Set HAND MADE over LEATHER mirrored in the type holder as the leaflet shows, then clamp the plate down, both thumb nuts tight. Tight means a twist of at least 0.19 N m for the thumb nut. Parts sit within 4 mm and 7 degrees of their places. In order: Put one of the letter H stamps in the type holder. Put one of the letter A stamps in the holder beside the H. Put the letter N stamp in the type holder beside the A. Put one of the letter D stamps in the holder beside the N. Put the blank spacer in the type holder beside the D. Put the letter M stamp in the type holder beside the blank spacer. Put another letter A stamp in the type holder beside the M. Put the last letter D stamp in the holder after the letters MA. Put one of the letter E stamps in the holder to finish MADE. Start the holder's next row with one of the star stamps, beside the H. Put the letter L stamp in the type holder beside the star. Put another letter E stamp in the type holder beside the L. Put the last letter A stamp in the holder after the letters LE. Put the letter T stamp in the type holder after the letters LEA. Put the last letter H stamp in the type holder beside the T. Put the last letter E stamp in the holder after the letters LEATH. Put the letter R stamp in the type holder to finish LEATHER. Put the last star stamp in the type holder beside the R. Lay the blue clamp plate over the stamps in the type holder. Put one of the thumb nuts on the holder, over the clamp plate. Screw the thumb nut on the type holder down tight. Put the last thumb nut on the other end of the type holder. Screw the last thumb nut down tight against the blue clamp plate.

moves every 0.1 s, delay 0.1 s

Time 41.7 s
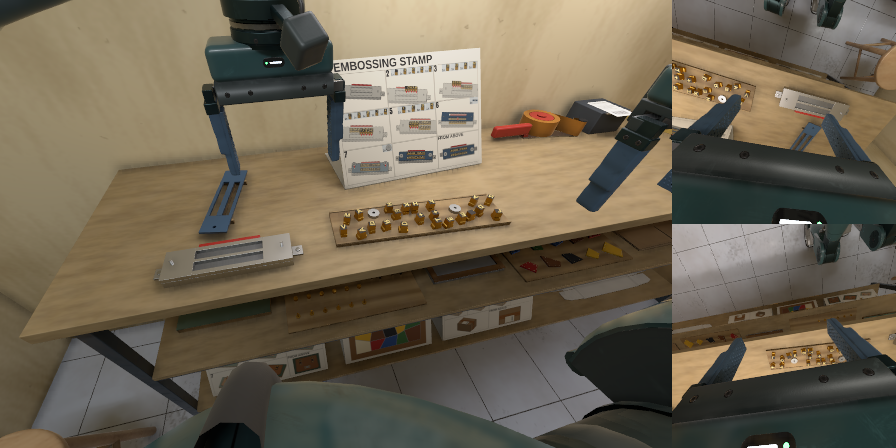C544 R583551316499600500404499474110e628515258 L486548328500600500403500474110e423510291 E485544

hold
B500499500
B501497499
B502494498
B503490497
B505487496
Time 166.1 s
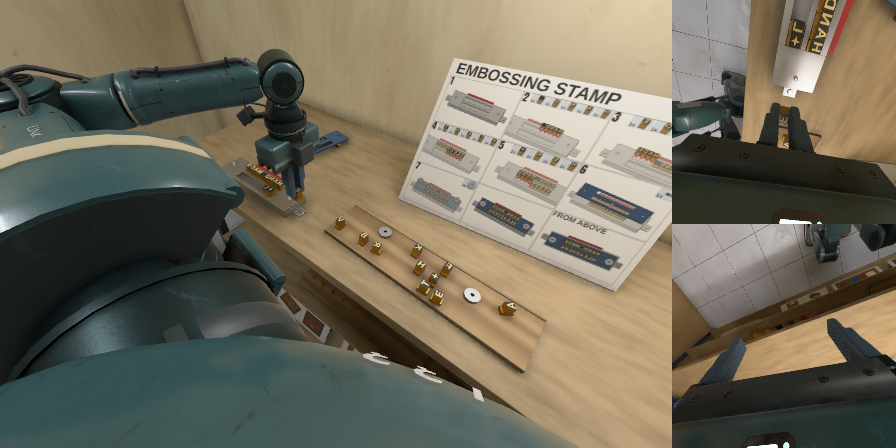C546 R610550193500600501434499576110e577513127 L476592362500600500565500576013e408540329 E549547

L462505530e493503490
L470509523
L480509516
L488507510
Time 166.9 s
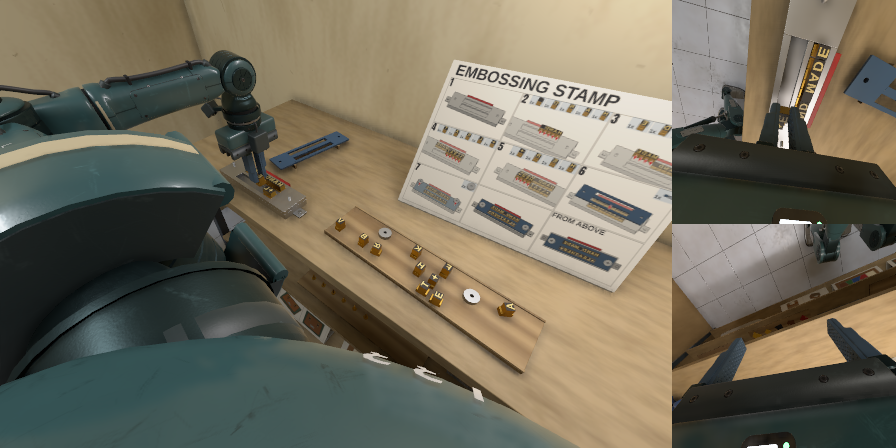C546 R610550193500600501434499576110e577513127 L456597378500600500565500576013e404543323 E549547

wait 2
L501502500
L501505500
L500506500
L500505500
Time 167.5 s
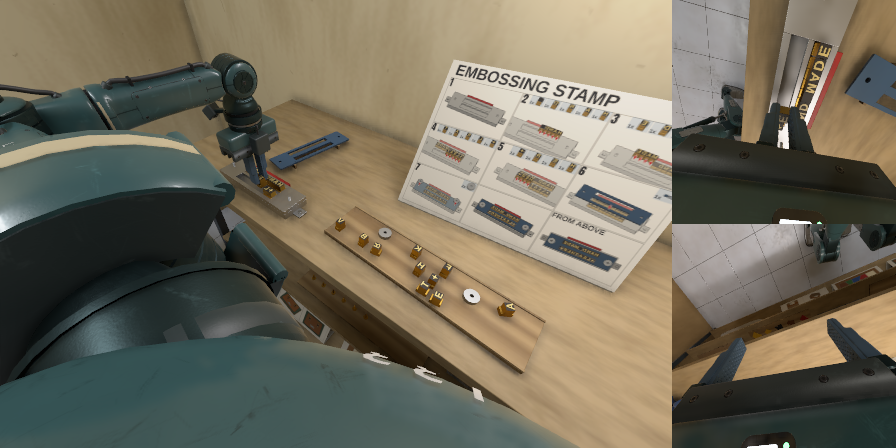C546 R610550193500600501434499576110e577513127 L456599378500600500565500576013e404543324 E549547

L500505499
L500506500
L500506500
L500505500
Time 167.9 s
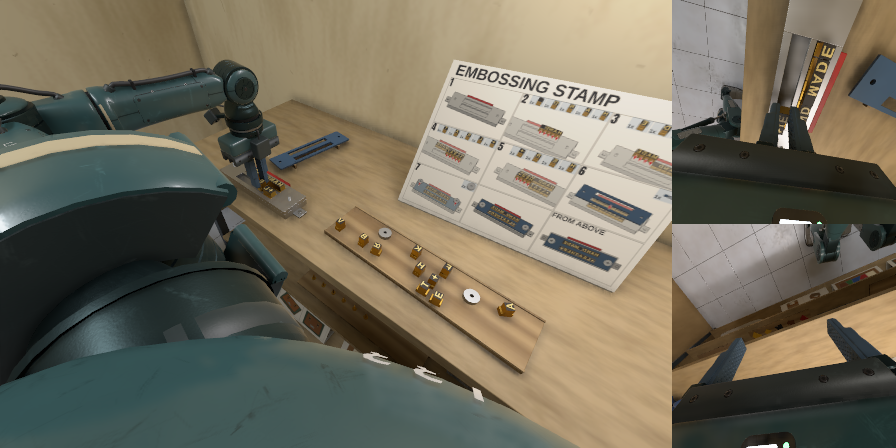C546 R610550193500600501434499576110e577513127 L456601377500600500565500576013e404542324 E549547

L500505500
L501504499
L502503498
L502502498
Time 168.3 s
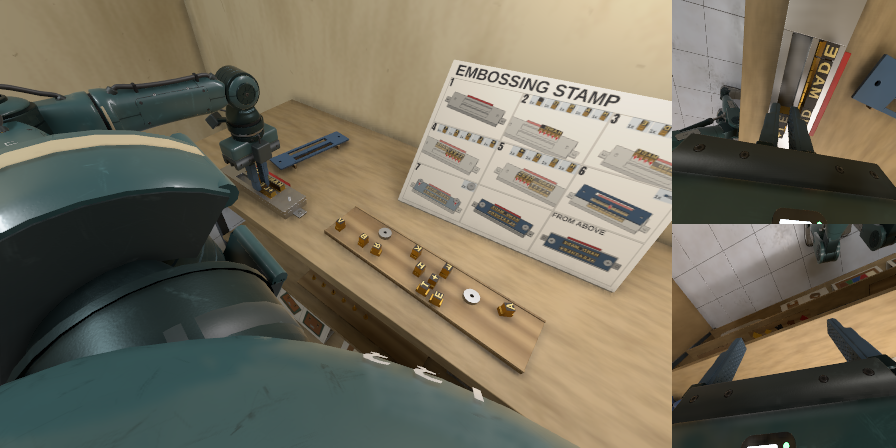C546 R610550193500600501434499576110e577513127 L457603377500600500565500576013e404542324 E549547

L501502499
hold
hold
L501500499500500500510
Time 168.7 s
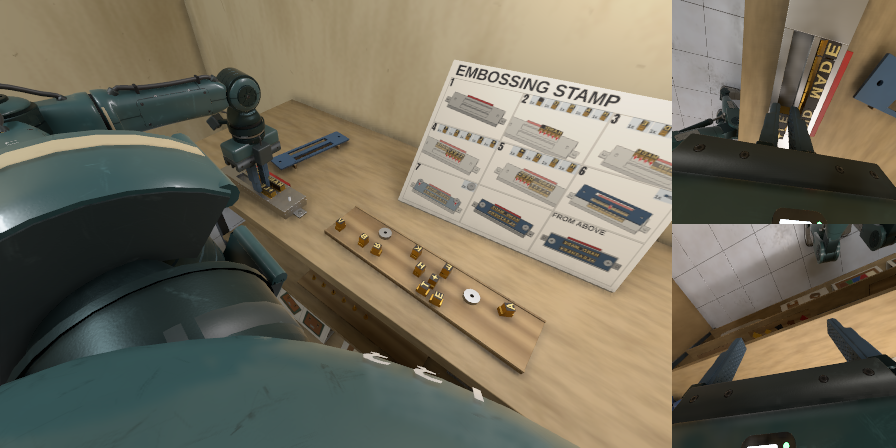C546 R610550193500600501435499576110e577513127 L457604377500600500565500576013e404542324 E549547

L501500499500500500506
hold
L500494501
L500486500
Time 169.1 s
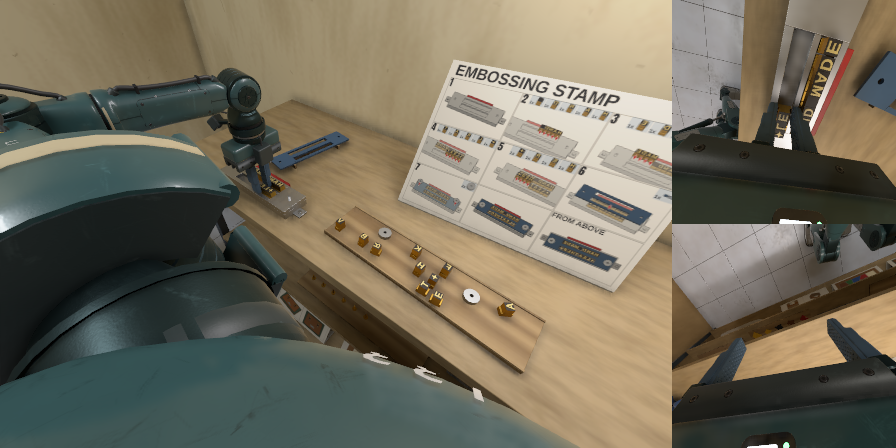C546 R610550193500600501434499576110e577513127 L457603377500600500565500576019e404542324 E549547

L504483497500497500500
L510486493500494500500
L520491487499489500500
L530496480499484500500
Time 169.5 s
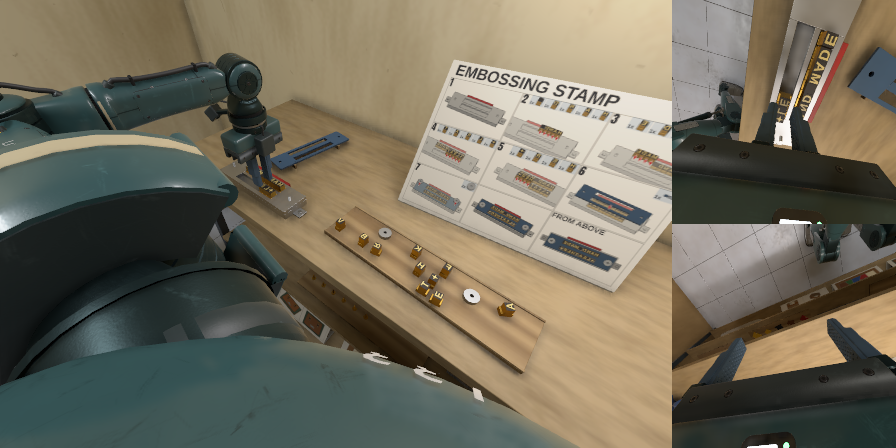C546 R610550193500600501434499576110e577513127 L460597375500600500559500580019e404542324 E549547

L541499473500478500500e512500514
L548500468500474500500e516499519
L552500465500472500500
L553500464500470500500
